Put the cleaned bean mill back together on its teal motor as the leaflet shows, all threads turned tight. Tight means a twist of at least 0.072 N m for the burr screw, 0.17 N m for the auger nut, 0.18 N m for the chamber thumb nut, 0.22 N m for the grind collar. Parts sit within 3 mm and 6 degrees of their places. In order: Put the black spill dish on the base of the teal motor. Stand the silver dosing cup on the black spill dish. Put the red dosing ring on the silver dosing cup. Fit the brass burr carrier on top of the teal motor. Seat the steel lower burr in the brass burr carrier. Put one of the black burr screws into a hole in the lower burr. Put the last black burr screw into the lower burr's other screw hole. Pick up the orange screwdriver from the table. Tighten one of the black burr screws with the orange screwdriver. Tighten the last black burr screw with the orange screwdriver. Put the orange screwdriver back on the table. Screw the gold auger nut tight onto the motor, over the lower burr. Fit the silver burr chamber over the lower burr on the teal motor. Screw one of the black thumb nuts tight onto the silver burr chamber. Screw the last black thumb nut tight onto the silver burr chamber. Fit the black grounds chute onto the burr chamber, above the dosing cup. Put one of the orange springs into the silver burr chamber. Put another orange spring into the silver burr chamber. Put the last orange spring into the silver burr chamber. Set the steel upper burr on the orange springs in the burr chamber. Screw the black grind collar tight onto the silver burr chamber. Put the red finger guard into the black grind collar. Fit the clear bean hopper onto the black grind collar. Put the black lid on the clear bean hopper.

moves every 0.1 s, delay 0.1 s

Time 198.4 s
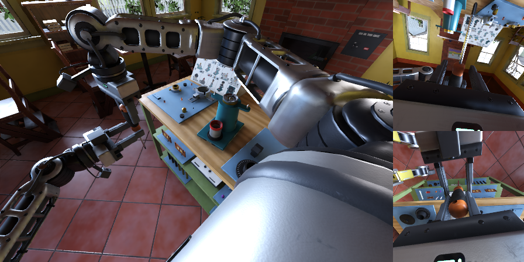C547 R450568326501600500422501562033e520523340 L452577329569504572427500569028e410582217 E458547

hold
L501500500
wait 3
R500500500500500501514
hold
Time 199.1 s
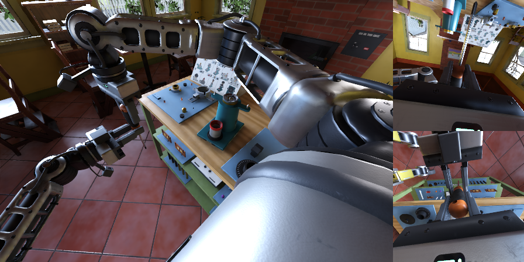C547 R450568327501600500422501562033e520523340 L452577329569503573427500569027e410582217 E458547

hold
hold
R499500499496500503500
R499500498489500509500
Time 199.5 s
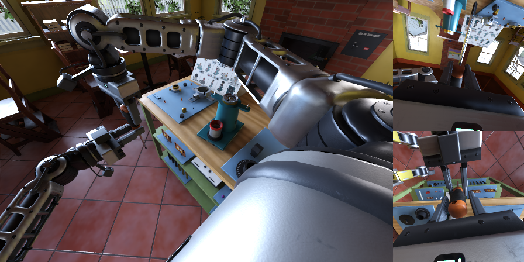C547 R450568326499600499421500562047e521524340 L453578329569504572427500569027e410582217 E458547

R499500498482500515500
R498499497476499519500
R498498496472499522500
R498498497469500524500
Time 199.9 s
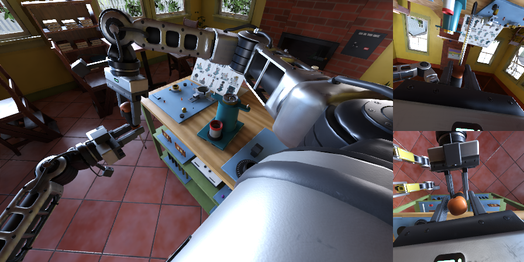C547 R449568325476592470421500561047e535533341 L453577329569504573427500569027e410582217 E458547

R498497498467500525500
R498496498467500525500
R498496499468500525500
R499496499470500523500
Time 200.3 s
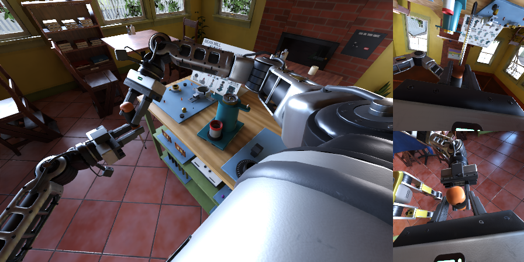C547 R448567324448553433421500561047e546548338 L453577329569504573427500569027e410582217 E458547

R499497499474500520500
R499497499479500517500
R500498499485500512474
hold
